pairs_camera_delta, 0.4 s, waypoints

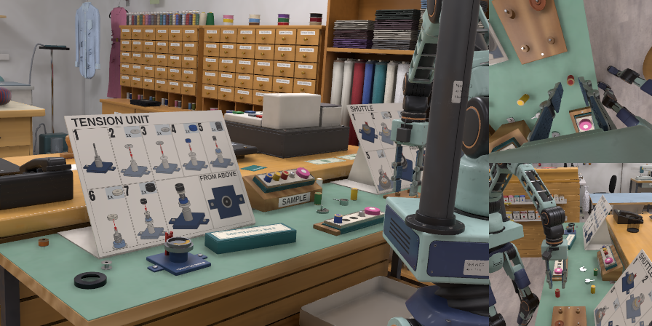R 448 64 1571, -6 98 19, 68 18 -71, 40. Base. Camera 410, 5 -98 -19

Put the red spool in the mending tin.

position x=-2 y=+26 z=+4 rotation rx=+0.1 ry=+0.0 rz=-0.1
